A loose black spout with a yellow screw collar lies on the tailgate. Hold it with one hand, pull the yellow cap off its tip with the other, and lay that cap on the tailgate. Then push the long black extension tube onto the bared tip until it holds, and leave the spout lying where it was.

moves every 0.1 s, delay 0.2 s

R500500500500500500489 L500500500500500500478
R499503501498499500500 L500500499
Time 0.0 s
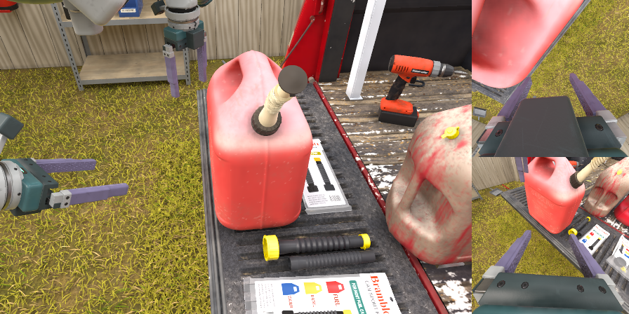C541 R446604355557552564575498434080e366559344 L472607431500600500438500422080e478566483

R497507502494498500500 L500500498499500501500e503497502
R495511504489496499500 L499500495497500502500e506495503
R493515505485494499500 L499500493496499504500e507493505
R492517505482493498500 L499499490494499507500e508492505
R492517503480493497500 L500499488494500508500e510490505
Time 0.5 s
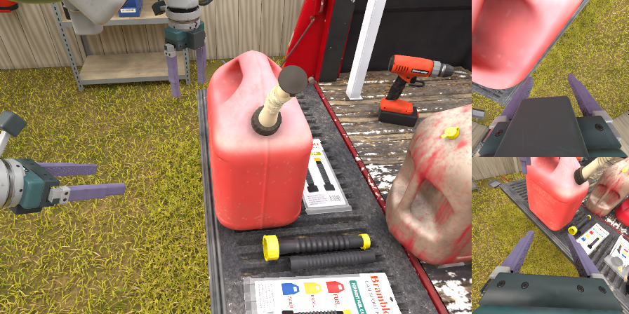C541 R445607356555559560578490438069e364559345 L472607430498600497438496422064e480565484

R492515501480493495500 L500499486493501510500e510490504
R493512499480492495500 L499500484493501511500
R494510498481492495500 L499500482493500512500
R495508497481492494500 L499499482493500513500
R495507496481492493500 L499499481492500513500
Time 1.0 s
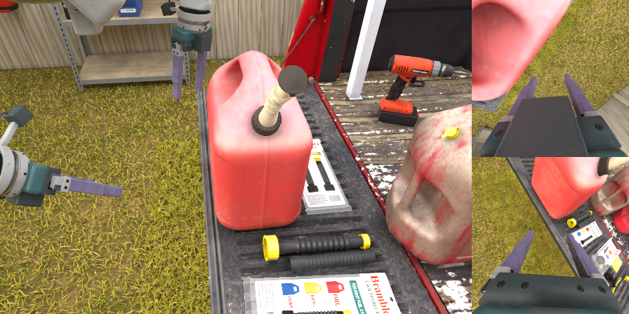C541 R442614357553572545583467455069e359557346 L472607423482597487440478423058e483561485

R496505496481491493500 L499498480492499513500
R497503495481491493500 L498498479493499513500
R498501494481491493500 L498498479493498513500
R498499494482491492500 L498498479493498512500
R499498493483491492500 L498497480493497511500
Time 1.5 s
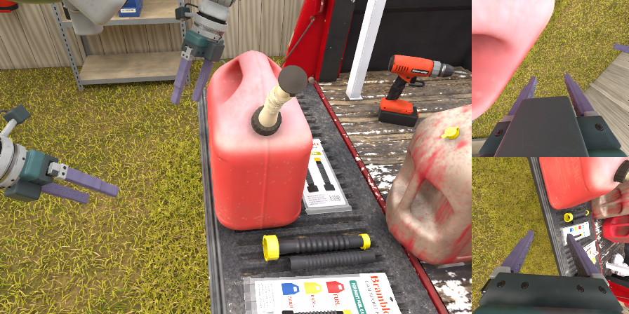C541 R440616354556578529583447481069e354554347 L471606414461589476448457426058e483563482

R499497493483490492500 L497496478493497510500
R499496493482490492500 L497496479493496509500
R499494494482489492500 L496496479493495508500
R500494494483489492500 L496496480493495507500
R500493493483489492500 L496496480493494506500
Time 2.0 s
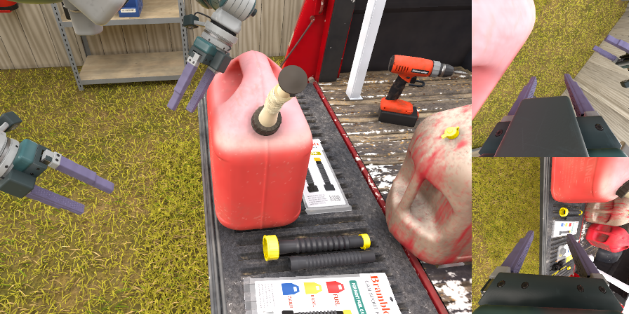C541 R439614351563576516576436511069e350550347 L470605404449578464460442429058e482566477

R500493493484489492500 L496496480493494505500
R499492494484488492500 L495495481494493504500
R500492494484488492500 L494495481494493503500
R499492495484488492500 L494495482494493502500
R499493496484488493500 L495494483493492501500
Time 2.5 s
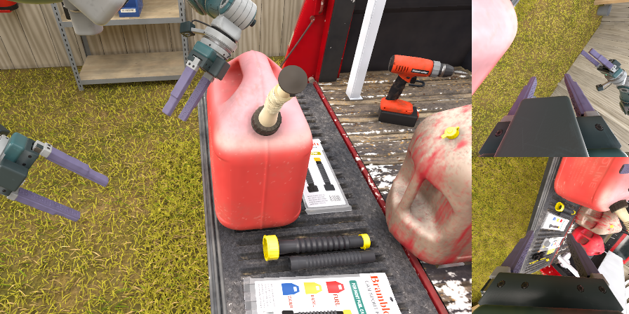C541 R439611348570571509562434542069e347545346 L467603395448570451472431433058e479568475

R498493496484487493500 L494494484493492499500
R498493497484486494500 L494495484494492498500
R497493497484486494500 L493495484494492498500
R497493497485486494500 L494494485494492497500
R497493497485485494500 L494494487494492496500
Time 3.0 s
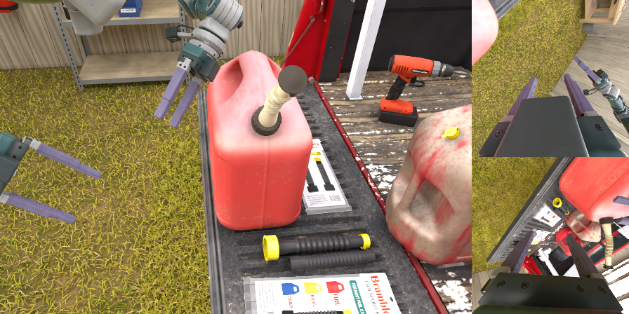C541 R438607347576565507543443570069e346539343 L465600387455564438479425437058e473571476

R496494497485485495500 L494494487494492496500
R495495498486485495500 L494495489494493496500
R494496500486485495500 L494495490494493496500
R494496499486484495500 L494495490494493495500
R493497499486484496500 L495495490494493495500
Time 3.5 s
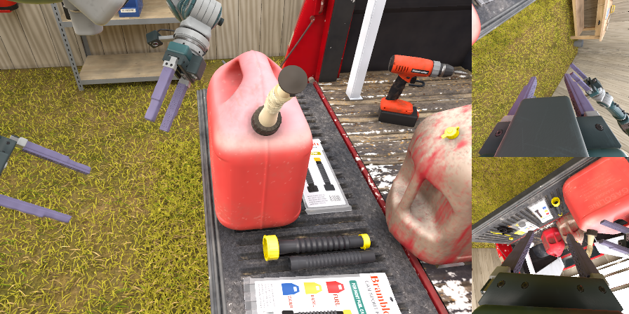C541 R436605346579560511518459589069e348531338 L462597381467560427482420442058e467574477

R492497498486483497500 L495495491494494495500
R490498499487483497500 L495495492494495496500
R490499499487483497500 L495495493495495496500
R489499499487483497500 L496496493495495497500
R489499498488483498500 L497496494496496497500
